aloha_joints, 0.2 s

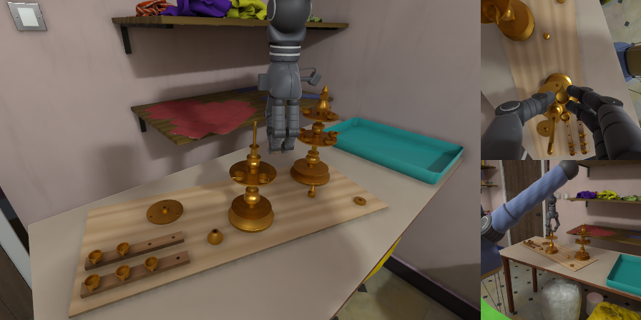R joints 138 37 -128 118 -68 30 8, 661 -216 242, 0 -1 -100, -92 40 -1, 18, tips 0 -21 177, 15 19 179, -15 19 178. Torso joints 571. Camera 282 136 478, 73 -48 -49, -55 -84 2
[2.417, 0.642, -2.229, 2.065, -1.188, 0.519, 0.141, 0.12, 0.000, -0.021, 0.177, 0.015, 0.019, 0.179, -0.015, 0.019, 0.178, 0.571]

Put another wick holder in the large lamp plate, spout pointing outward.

[2.374, 0.647, -2.236, 2.054, -1.178, 0.480, 0.180, 0.02, 0.000, -0.016, 0.175, 0.015, 0.015, 0.177, -0.015, 0.016, 0.177, 0.571]
